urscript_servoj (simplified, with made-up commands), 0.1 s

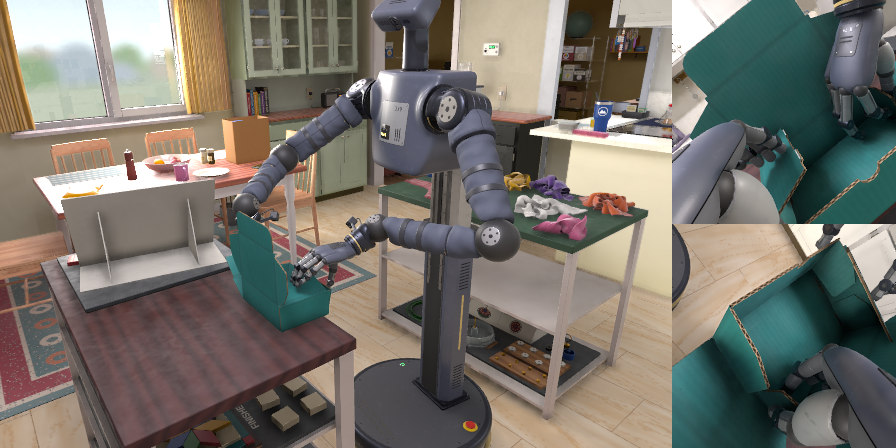R joints 53 22 -76 74 74 -58 -69, 541 -48 849, 29 -15 -94, -29 93 -24, 22, tips 19 46 123, 21 59 123, 2 106 125, -12 106 121, -27 99 105. L joints 14 42 -66 121 -32 -63 81, 443 118 901, 44 -6 -89, -89 7 -45, 85, tips 15 3 125, 22 -97 126, 4 -96 125, -12 -96 121, -28 -97 106. Torso joints 811. Base. Camera 901 1135 1468, -44 -83 -34, -88 47 -2
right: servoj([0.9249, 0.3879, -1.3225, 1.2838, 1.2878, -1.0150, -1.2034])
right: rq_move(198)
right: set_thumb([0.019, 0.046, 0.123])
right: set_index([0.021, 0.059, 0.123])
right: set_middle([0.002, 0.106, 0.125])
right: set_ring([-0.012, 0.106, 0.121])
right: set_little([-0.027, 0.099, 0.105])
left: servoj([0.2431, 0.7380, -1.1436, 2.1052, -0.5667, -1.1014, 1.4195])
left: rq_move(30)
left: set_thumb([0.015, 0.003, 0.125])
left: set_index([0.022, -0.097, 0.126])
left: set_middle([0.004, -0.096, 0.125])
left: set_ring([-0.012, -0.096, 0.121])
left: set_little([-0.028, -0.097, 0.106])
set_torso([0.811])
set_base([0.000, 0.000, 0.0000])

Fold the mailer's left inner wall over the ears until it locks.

right: servoj([0.9224, 0.3683, -1.3388, 1.2442, 1.2783, -1.0232, -1.2102])
right: rq_move(238)
right: set_thumb([0.020, 0.068, 0.111])
right: set_index([0.020, 0.043, 0.116])
right: set_middle([0.004, 0.107, 0.126])
right: set_little([-0.027, 0.100, 0.104])
left: servoj([0.3408, 0.7756, -1.1636, 2.0914, -0.3247, -1.0079, 1.2907])
left: rq_move(39)
left: set_thumb([0.016, 0.001, 0.125])
left: set_index([0.023, -0.096, 0.126])
left: set_ring([-0.012, -0.097, 0.121])
left: set_little([-0.027, -0.097, 0.106])
set_torso([0.810])
set_base([0.000, 0.000, 0.0002])
